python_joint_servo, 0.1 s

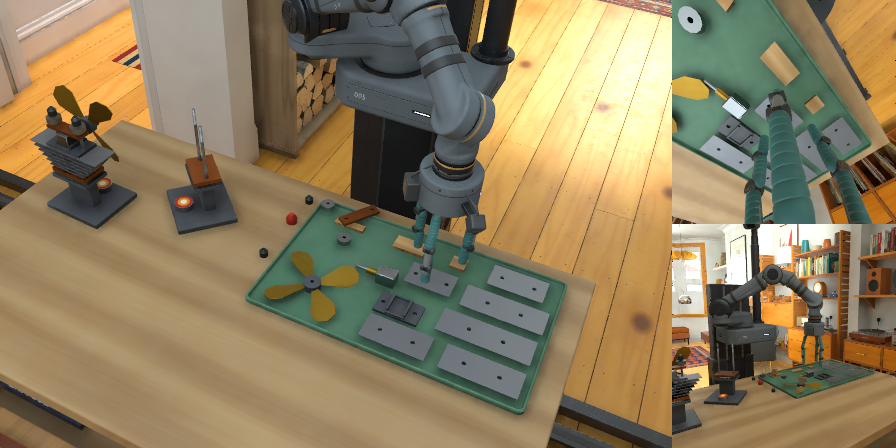R joints 56 -113 51 80 -15 58 131, 387 238 56, -1 -1 -100, -100 -1 1, 81. Torso joints 786. Base. Camera 1233 449 899, -67 -32 -67, -45 89 3
arm.servo_j([0.983, -1.976, 0.886, 1.404, -0.268, 1.010, 2.286])
arm.gripper.move(0.081)
torso.move(0.786)
base.move(0.000, 0.000, 0.000)

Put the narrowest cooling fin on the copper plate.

arm.servo_j([0.997, -1.989, 0.920, 1.409, -0.251, 0.956, 2.300])
